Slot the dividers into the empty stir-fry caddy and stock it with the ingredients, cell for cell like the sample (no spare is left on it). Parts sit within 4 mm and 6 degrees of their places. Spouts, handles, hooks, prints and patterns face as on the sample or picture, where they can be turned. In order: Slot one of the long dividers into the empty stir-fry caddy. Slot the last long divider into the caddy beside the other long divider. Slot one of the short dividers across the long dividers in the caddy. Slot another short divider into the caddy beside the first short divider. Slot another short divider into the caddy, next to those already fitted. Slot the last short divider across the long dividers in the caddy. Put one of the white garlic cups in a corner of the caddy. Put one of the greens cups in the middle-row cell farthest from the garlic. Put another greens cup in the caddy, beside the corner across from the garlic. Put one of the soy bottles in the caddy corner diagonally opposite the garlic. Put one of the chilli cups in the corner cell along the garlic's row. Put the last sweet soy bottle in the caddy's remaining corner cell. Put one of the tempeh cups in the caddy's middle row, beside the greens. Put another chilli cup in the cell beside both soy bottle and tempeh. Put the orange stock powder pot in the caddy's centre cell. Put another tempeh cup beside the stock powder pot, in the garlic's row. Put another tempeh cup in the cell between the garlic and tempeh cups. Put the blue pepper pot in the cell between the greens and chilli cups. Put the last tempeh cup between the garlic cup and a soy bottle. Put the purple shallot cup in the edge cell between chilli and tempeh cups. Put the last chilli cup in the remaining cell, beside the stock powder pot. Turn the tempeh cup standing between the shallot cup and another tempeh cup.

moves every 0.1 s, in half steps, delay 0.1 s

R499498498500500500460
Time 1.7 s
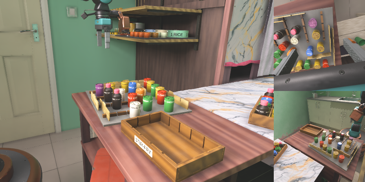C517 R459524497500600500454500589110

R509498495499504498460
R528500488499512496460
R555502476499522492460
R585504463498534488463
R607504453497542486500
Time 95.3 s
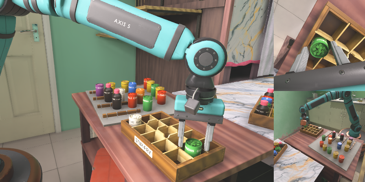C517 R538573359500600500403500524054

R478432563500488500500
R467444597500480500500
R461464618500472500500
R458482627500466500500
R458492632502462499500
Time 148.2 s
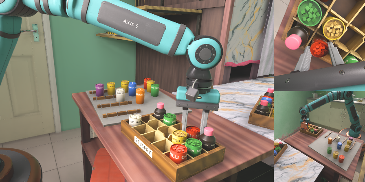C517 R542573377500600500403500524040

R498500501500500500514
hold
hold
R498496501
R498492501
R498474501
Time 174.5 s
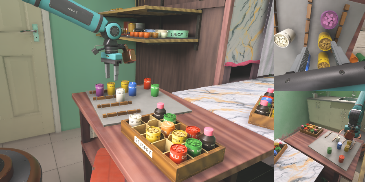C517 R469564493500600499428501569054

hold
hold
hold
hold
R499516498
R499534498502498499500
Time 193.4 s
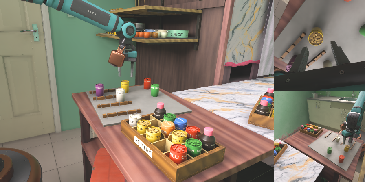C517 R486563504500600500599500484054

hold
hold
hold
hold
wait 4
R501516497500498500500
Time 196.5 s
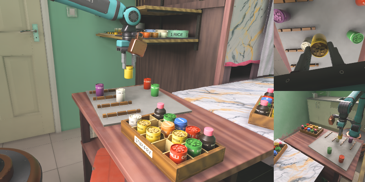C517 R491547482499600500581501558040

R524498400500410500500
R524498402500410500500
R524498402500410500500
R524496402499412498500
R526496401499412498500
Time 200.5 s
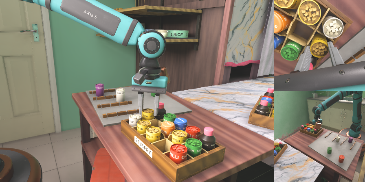C517 R511572404500600500403500523040

hold
R498500501
hold
hold
R498500501500500500514
hold
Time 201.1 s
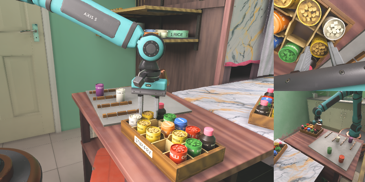C517 R511573404500600500403500523041

hold
hold
R498486501
R498466501
R490442512500502500500
R475420532500504500500
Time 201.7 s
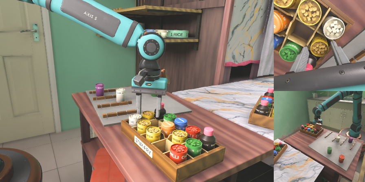C517 R511571404500600500403500523054

R456422560500508500500
R437446586500514500500
R425472605500518500500
R418490614500522500500
R415494618500522500500
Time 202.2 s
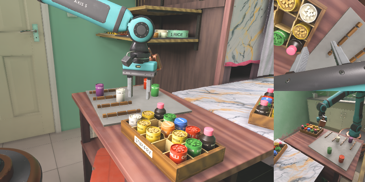C517 R501560418500600500405500530054

R415496618501524502500
R415498618501524502500
R415498620501524502500
R415498620502524499500
R415496620502524499500
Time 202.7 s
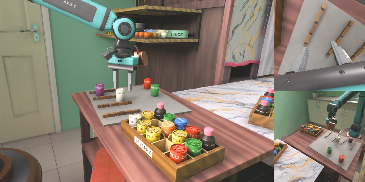C517 R485560442499600499411500546054

R415496618502524499500
R415498618502524499500
R415498618500524500500
R415498620500524500500
R417498619503522501500
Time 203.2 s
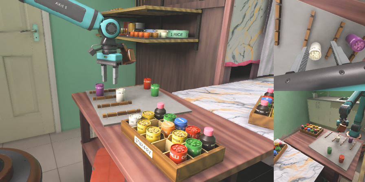C517 R469560466500600499420501560054

R418504616503520501500
R428514600503516501500
R446528575
R467530546502506499500
R485522522
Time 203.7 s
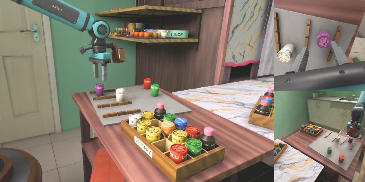C517 R455563486500600500427500569054

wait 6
R499498498
hold
hold
R499498498500494500500
R499498498500486500500
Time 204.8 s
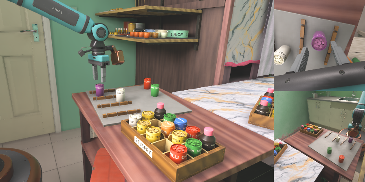C517 R454565488500600500428500569054

R499498498500472500500
R499498498500462500500
R499498498500454500500
R499498498500452500500
R499498498500452500500
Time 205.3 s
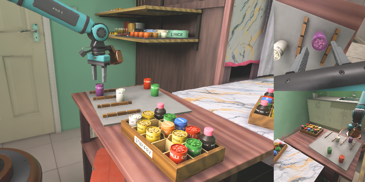C517 R454565488500600500416500555054

R499498498500454500500
R497500499500460500500
R497502499500468500500
R497518499
R499534498
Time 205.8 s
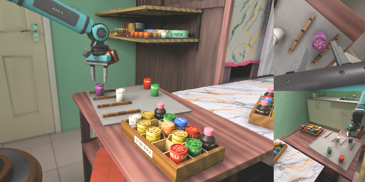C517 R454565488500600500404500527054

R499540498
R499536498
R497522499
R497512499
hold
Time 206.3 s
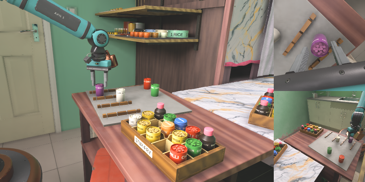C517 R454572488500600500403500524054

hold
hold
R500498500500500500483
hold
hold
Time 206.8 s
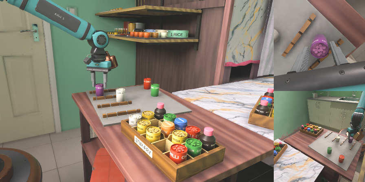C517 R454573488500600500403500524040

hold
R497488499500500500496
R497472499
R500442494
R505410485500502500500
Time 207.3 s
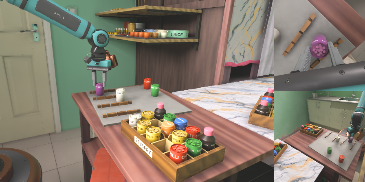C517 R454571488500600500403500524040

R517394464500510500500
R533398437500520500500
R548424408500532500500
R558454390500540500500
R564478382500546500500
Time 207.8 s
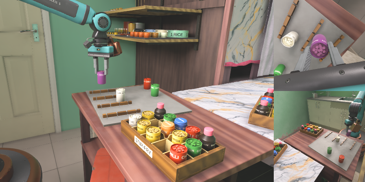C517 R459553478500600500406499535040

R566492376497548499500
R566498375497548499500
R567500374497548499500
R567500374497550499500
R567498374497550499500
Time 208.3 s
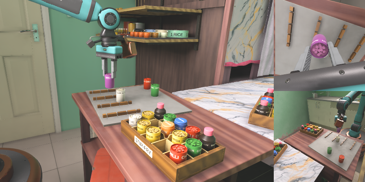C517 R472552453499600501423499563040

R567500374497550499500
R566500375497548499500
R567500374499548498500
R566498375500548500500
R567500374500550500500
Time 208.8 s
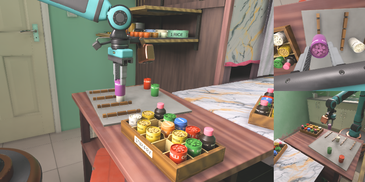C517 R486552428500600500448499586040

R567500374498550501500
R567500374497550499500
R566500375497550499500
R566498375497548499500
R566500375497548499500
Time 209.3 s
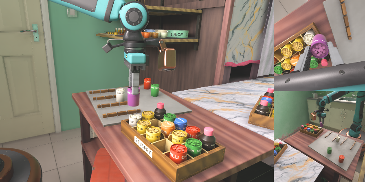C517 R499552403500600501481499598040

R566500375498548501500
R567500374498550501500
R568500376498546501500
R566502376497540499500
R558510390497530499500
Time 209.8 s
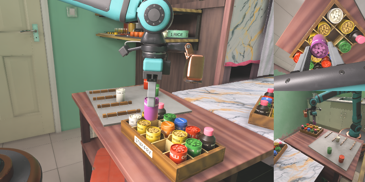C517 R512552378499600501514500599040

R546518414
R529520445
R513514472
R504504488499502498500
R499498496
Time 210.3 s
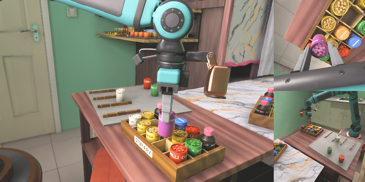C517 R520555364500600500524500597040

hold
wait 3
R497496503
hold
hold
hold
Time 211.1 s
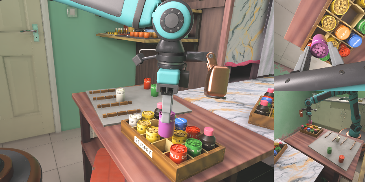C517 R520555363500600500525500597040

hold
R496528501
R496560501
R496588501
R498592501
R498572501
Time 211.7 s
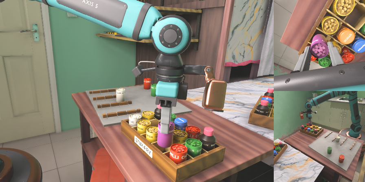C517 R520565364500600500525500597040

R496548501
R496524501
R496512501
R498504501
hold
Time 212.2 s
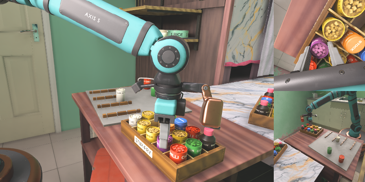C517 R520573364500600500525500597040

hold
R498500501500500500514
hold
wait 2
R498484501
R498466501
